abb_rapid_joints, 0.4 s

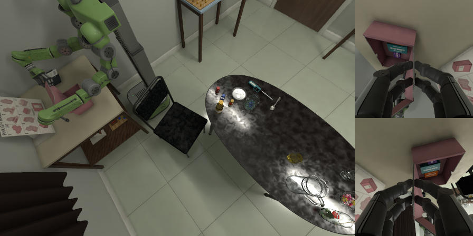R joints 13 24 61 25 103 -146 -107, 614 -150 179, 1 66 -75, -98 14 11, 0, tips 18 -7 146, 18 7 146, -18 6 146, -18 -7 146. L joints 14 21 63 26 103 -146 -106, 608 157 180, 3 -66 -75, 98 17 -11, 0, tips 19 6 146, 18 -7 146, -18 -7 146, -18 6 146. Torso joints 632. Base. Camera 97 1104 1092, -12 -34 -93, -78 61 -13
T_ROB_R: MoveAbsJ [12.7,23.7,60.6,25.2,103.0,-146.3,-107.2], vmax, fine, tool0;
T_ROB_R: g_MoveTo 0.0;
T_ROB_R: Set_thumb [18.4,-6.6,146.2];
T_ROB_R: Set_index [18.4,6.5,145.8];
T_ROB_R: Set_middle [-18.4,6.1,146.4];
T_ROB_R: Set_ring [-18.4,-7.1,145.9];
T_ROB_L: MoveAbsJ [13.6,21.0,63.4,25.9,103.2,-146.3,-105.9], vmax, fine, tool0;
T_ROB_L: g_MoveTo 0.0;
T_ROB_L: Set_thumb [18.7,5.7,146.1];
T_ROB_L: Set_index [18.4,-7.3,145.6];
T_ROB_L: Set_middle [-18.4,-6.9,146.3];
T_ROB_L: Set_ring [-18.4,6.2,146.3];
Set_torso [632.4];
Set_base [0.0,0.0,0.0];

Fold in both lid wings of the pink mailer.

T_ROB_R: MoveAbsJ [11.3,0.1,74.4,45.2,88.0,-132.7,-94.2], vmax, fine, tool0;
T_ROB_R: g_MoveTo 0.1;
T_ROB_R: Set_thumb [18.4,10.0,137.5];
T_ROB_R: Set_index [18.4,-15.3,133.9];
T_ROB_R: Set_middle [-18.4,-18.3,132.8];
T_ROB_R: Set_ring [-18.4,15.6,133.0];
T_ROB_L: MoveAbsJ [12.2,-2.7,76.4,46.3,87.5,-132.0,-92.8], vmax, fine, tool0;
T_ROB_L: Set_thumb [18.7,-10.5,137.0];
T_ROB_L: Set_index [18.4,14.0,133.5];
T_ROB_L: Set_middle [-18.4,17.6,132.7];
T_ROB_L: Set_ring [-18.4,-17.8,132.0];
Set_base [0.1,0.0,0.0];
